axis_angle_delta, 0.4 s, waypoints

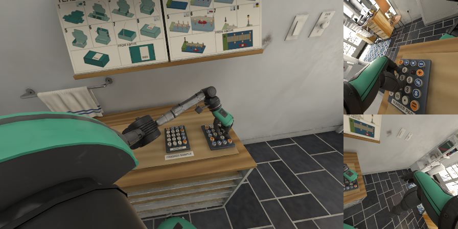R 482 -73 1281, 0 0 -100, 100 0 0, 96, tips 15 -12 123, 21 106 124, 4 106 125, -13 107 122, -28 104 102. L 558 179 795, 1 1 -100, 0 100 1, 6, tips 16 -32 124, 16 -61 125, 6 -44 65, -10 -42 59, -22 -41 53. Base. Head 43 34. Camera 129 60 1283, 51 56 -65, 67 -73 -10

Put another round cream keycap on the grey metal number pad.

right position: 0.0 0.0 0.0
left position: 0.0 0.0 0.0; gripper: 0.7; thumb: 0.0 0.1 0.0; index: 0.0 -0.1 0.0; middle: 0.0 0.0 -0.1; ring: 0.0 0.0 -0.2; little: 0.0 -0.1 -0.2
base: 0.0 0.0 0.0
